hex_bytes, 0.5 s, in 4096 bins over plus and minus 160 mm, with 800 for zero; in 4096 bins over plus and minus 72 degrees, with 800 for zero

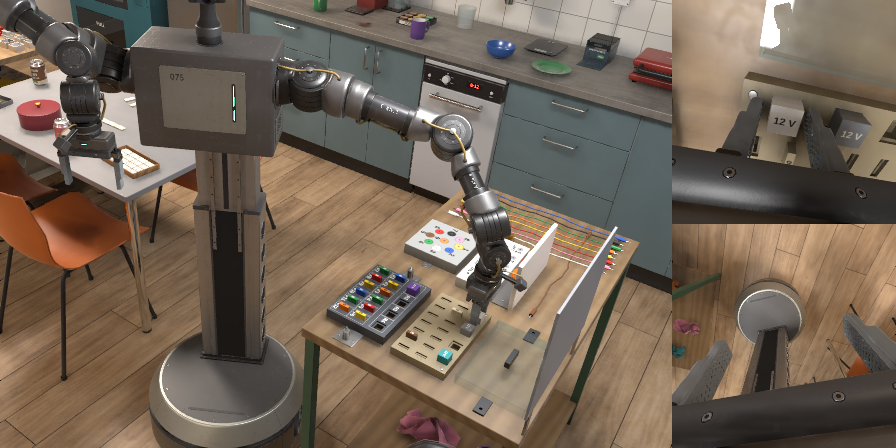R -513 814 1364, 0 100 0, -100 0 9, 110. L 438 1154 1347, 0 100 0, -58 0 -82, 42. Base. Camera 1169, 3 55 83, 100 -6 0

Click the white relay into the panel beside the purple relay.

8008008008008008000007FC800802800800800FC0800800800
